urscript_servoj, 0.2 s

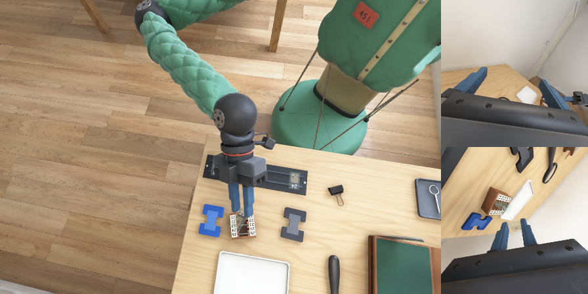R joints 73 36 -68 119 -126 61 -100, 754 60 105, 54 61 -58, -26 78 57, 26. L joints 56 96 -50 130 30 -15 -103, 690 459 247, 93 -35 -7, -34 -92 18, 110. Torso joints 474. Camera 807 92 675, -20 -28 -94, -70 72 -6
servoj([1.2794, 0.6277, -1.1787, 2.0842, -2.1959, 1.0569, -1.7516]) # right
rq_move(194) # right
servoj([0.9687, 1.6823, -0.8658, 2.2635, 0.5255, -0.2671, -1.7986]) # left
rq_move(0) # left
set_torso([0.474])

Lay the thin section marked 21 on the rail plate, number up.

servoj([1.3256, 0.6274, -1.2159, 2.1102, -2.1749, 1.1190, -1.8234]) # right
rq_move(208) # right
